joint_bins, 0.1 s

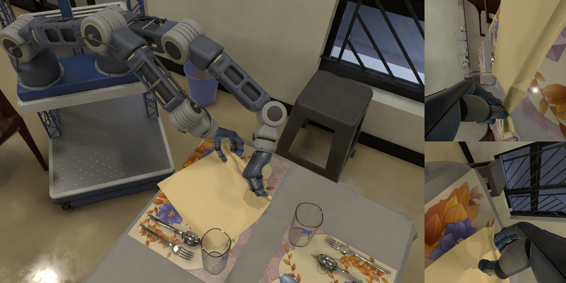R joints -52 64 -16 62 -104 -32 47, 696 418 21, 51 15 -85, -36 93 -5, 30, tips 12 18 104, 17 61 106, 3 60 105, -11 61 102. L joints 34 68 -5 49 69 59 -153, 872 446 63, 61 17 -77, -36 93 -8, 0, tips 14 -34 106, 19 -43 106, 5 -37 104, -11 -38 102. Torso joints 406. Camera 1345 150 937, -60 19 -77, 28 96 2

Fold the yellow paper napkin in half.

129 128 128 128 128 128 127 59 128 129 128 128 127 128 128 127 128 128 127 128 128 128 128 128 128 128 128 0 128 128 128 128 128 128 128 128 128 128 128 128 128
